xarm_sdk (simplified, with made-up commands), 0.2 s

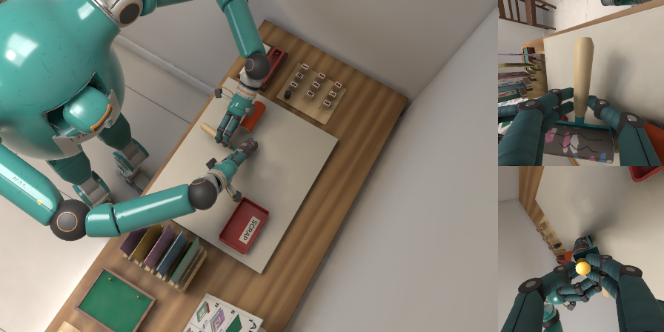R 466 222 135, -17 72 -68, -26 -69 -67, 11, tips 0 -14 144, 12 15 146, -12 13 145. L 387 257 76, 19 -71 -68, -14 66 -74, 15, tips 0 16 145, 12 -16 146, -12 -16 146. Base. Camera 740 -150 1412, -17 28 -94, 72 69 7
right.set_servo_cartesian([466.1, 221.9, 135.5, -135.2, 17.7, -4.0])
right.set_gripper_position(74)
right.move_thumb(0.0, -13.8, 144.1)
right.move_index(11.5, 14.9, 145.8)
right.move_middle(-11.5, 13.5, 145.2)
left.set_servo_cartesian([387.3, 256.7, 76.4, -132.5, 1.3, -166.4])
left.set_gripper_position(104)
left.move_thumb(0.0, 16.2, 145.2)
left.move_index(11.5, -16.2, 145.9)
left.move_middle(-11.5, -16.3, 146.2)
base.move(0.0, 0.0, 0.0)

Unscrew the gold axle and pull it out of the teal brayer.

right.set_servo_cartesian([466.4, 221.1, 136.7, -133.1, 9.2, 4.5])
right.set_gripper_position(0)
right.move_thumb(0.0, 5.8, 134.3)
right.move_index(11.5, -2.7, 138.9)
right.move_middle(-11.5, -0.9, 139.4)
left.set_servo_cartesian([387.0, 257.0, 76.5, -132.4, 1.3, -166.3])
left.set_gripper_position(2)
left.move_thumb(0.0, -11.5, 131.2)
left.move_index(11.5, 6.0, 135.8)
left.move_middle(-11.5, 7.1, 135.8)
